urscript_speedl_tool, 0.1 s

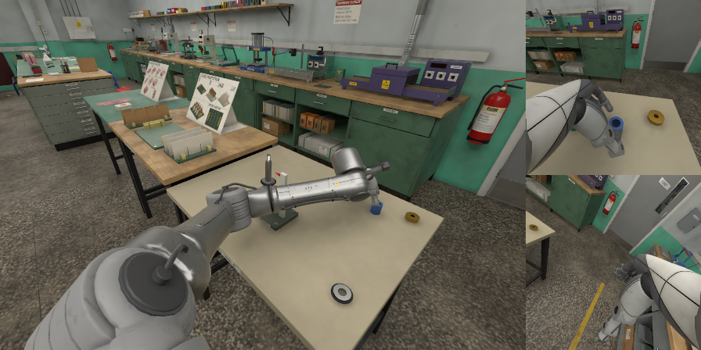R 598 202 20, 0 100 0, 75 0 66, 104, tips 9 -10 133, 25 112 135, 7 113 135, -11 113 131. L 382 484 630, 50 85 -18, -34 0 -94, 25, tips 15 -22 122, 17 -79 124, 7 -47 80, -11 -44 71. Base. Head 49 32. Camera 1310, 0 53 85, 100 0 0

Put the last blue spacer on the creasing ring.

speedl(in_tool([0.000, 0.000, 0.000, 0.00, 0.00, 0.00]), a=5) # right
rq_move(0) # right
set_thumb([0.000, 0.000, 0.000]) # right
set_index([0.000, 0.000, 0.000]) # right
set_middle([0.000, 0.000, 0.000]) # right
set_ring([0.000, 0.000, 0.000]) # right
speedl(in_tool([0.000, 0.000, 0.000, 0.03, 0.01, -0.02]), a=5) # left
rq_move(194) # left
set_thumb([0.000, 0.000, 0.000]) # left
set_index([0.000, 0.000, 0.000]) # left
set_middle([0.000, 0.000, 0.000]) # left
set_ring([0.000, 0.000, 0.000]) # left
set_base([0.000, 0.000, 0.00])
set_head([0.00, 0.00])
